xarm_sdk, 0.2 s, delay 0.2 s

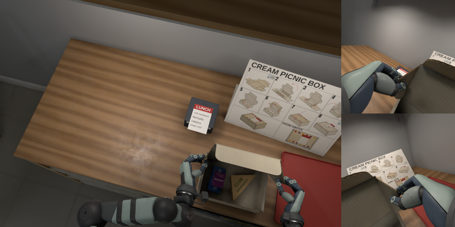R 570 -171 1042, 70 60 -38, 65 -76 -1, 6, tips 13 30 104, 15 49 107, 3 49 105, -11 48 101. L 569 89 1046, 72 -59 -37, -64 -77 -1, 5, tips 14 -30 104, 17 -49 106, 3 -47 104, -10 -43 101. Base. Camera 353 148 1952, 36 9 -93, 25 -97 0
right.set_servo_cartesian([569.7, -171.3, 1042.0, -179.2, -67.5, 39.6])
right.set_gripper_position(65)
right.move_thumb(12.7, 30.0, 103.8)
right.move_index(15.1, 49.0, 107.1)
right.move_middle(3.5, 48.6, 105.0)
right.move_ring(-10.6, 47.5, 101.2)
left.set_servo_cartesian([569.1, 89.0, 1045.6, -178.7, -68.1, -40.8])
left.set_gripper_position(58)
left.move_thumb(13.8, -29.6, 103.9)
left.move_index(16.7, -48.6, 105.8)
left.move_middle(3.1, -46.8, 104.2)
left.move_ring(-10.1, -43.4, 101.1)
base.move(0.0, 0.0, 0.0)

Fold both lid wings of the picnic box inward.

right.set_servo_cartesian([555.7, -193.1, 1045.1, -179.9, -68.1, 49.9])
right.set_gripper_position(284)
right.move_thumb(12.6, 18.5, 103.9)
right.move_index(17.5, 60.9, 104.7)
right.move_middle(3.4, 59.7, 105.1)
right.move_ring(-10.6, 59.8, 102.4)
left.set_servo_cartesian([553.6, 113.6, 1045.4, -179.7, -67.7, -48.8])
left.set_gripper_position(280)
left.move_thumb(12.8, -19.5, 104.3)
left.move_index(17.5, -58.8, 105.6)
left.move_middle(3.1, -58.7, 105.0)
left.move_ring(-10.0, -59.2, 102.2)
